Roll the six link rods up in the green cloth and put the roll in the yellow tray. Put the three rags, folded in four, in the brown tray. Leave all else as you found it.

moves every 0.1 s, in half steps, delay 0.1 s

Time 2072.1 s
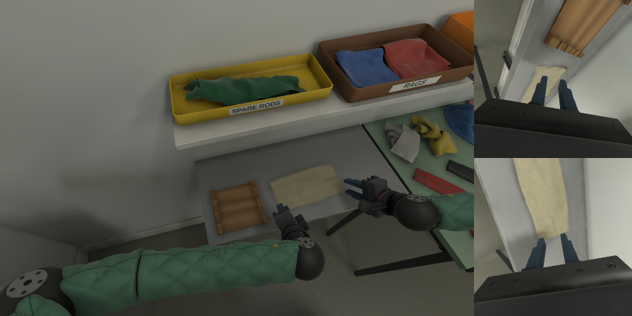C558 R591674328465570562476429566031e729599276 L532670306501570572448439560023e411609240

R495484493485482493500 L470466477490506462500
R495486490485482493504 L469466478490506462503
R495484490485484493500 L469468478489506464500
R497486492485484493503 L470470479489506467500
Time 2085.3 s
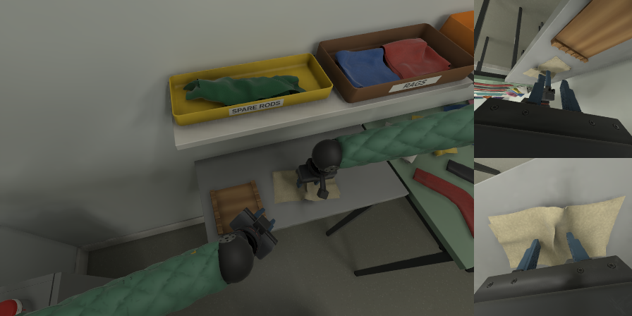C558 R560684335498600508401500485052e674574317 L520658298542569559432481571030e388594208

R500508500500506500500
R500512500497504500500
R501512498497504500500
R503508500
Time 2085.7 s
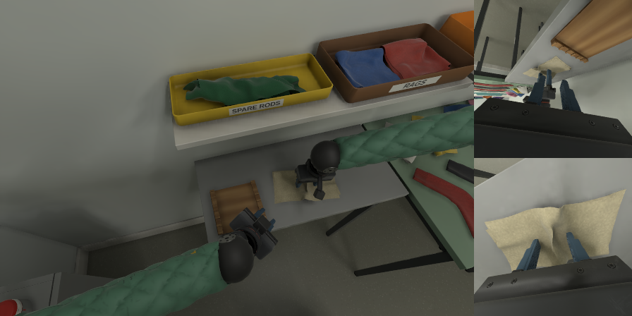C558 R560686335498600507400499491052e674576317 L520658298542569559432481571030e388594208

R501504498500502500500
hold
hold
R503504497499500502492
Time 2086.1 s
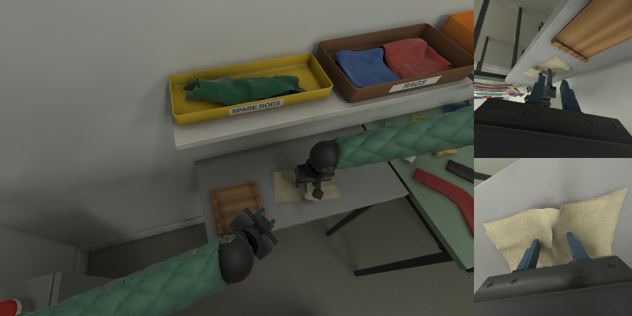C558 R560686335499600507400500493052e673576317 L520658298542569559432481571030e388594208

hold
hold
R501504498502500501500
R501504498502500501496
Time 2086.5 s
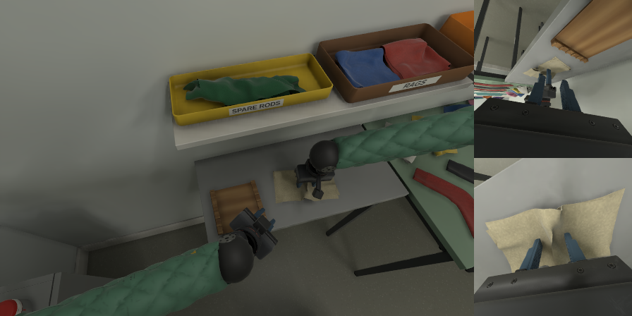C558 R560686335499600507400500493045e673576317 L520658298542569559432481571030e388594208

hold
R503504497499500502495
hold
R503504497502500501494
